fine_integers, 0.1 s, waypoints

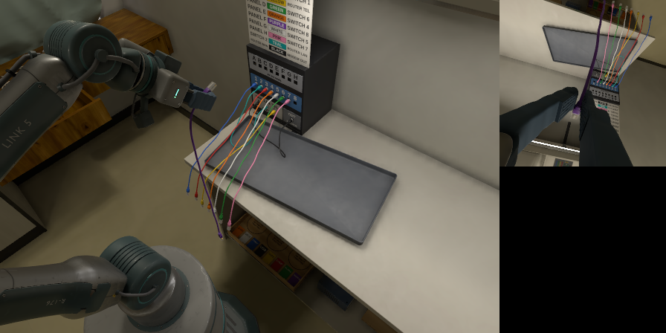R 336 27 1282, 67 0 -74, 0 100 0, 10. Base. Camera 61 -424 1681, 40 50 -77, 70 -71 -9
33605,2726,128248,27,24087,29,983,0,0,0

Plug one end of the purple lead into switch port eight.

33596,2724,128251,157,24051,1,0,-14,0,3
